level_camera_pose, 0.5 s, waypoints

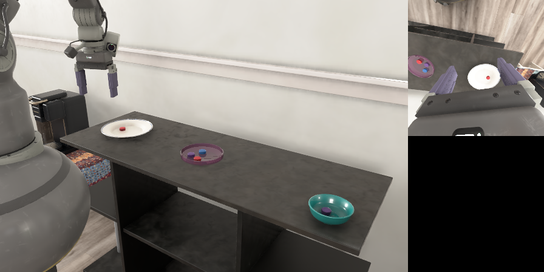R -324 290 1053, 0 100 0, -97 0 26, 94. Camera 1137, 0 38 92, 100 1 0
R419573513500600500403500526094

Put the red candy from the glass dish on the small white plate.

R435578507502599510403499525039
